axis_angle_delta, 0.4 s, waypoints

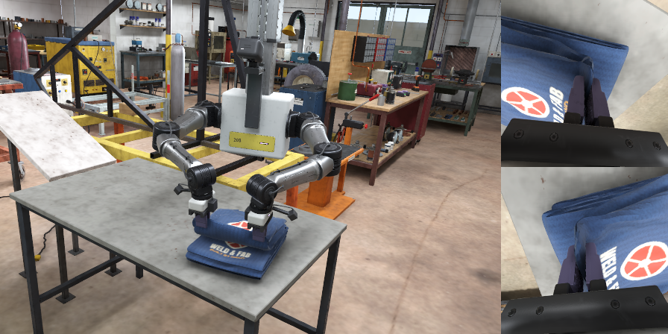R 625 -34 139, -12 2 -99, -98 12 12, 8. L 650 166 139, -13 1 -99, 98 -13 -13, 6. Base. Camera 1779 354 762, -93 -19 -32, -23 97 7

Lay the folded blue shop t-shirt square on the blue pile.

right position: 2.1 -0.3 -3.0; rotation: 0.09 0.99 -0.04 1.8; gripper: 0.5
left position: 2.2 -0.2 -3.0; rotation: 0.41 0.91 -0.06 1.4; gripper: 0.5
base: 0.0 0.0 0.0
